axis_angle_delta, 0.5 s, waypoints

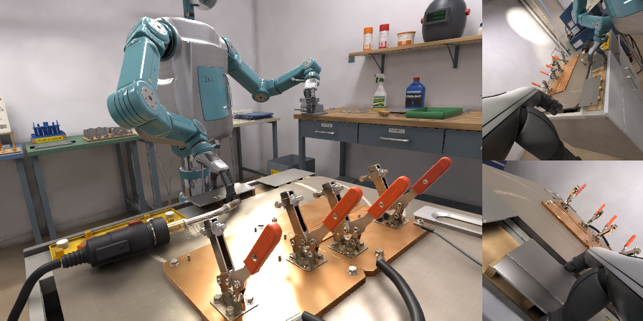R 259 -247 800, 9 -5 -99, 87 -49 11, 77, tips 15 4 125, 21 99 126, 4 94 126. L 424 284 1007, 4 -17 -98, -24 96 -18, 96, tips 15 12 123, 21 -106 124, 4 -106 125. Base. Camera 670 -1003 1119, -40 88 -24, 92 40 -6

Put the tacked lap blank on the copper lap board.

right position: 0.1 0.0 1.1; rotation: 0.12 -0.46 -0.88 0.3; gripper: 6.3; thumb: 0.1 2.3 -0.1; index: 0.0 -1.9 0.3; middle: 0.0 -0.8 0.0
left position: 0.0 0.0 0.0
base: 0.0 0.0 0.0
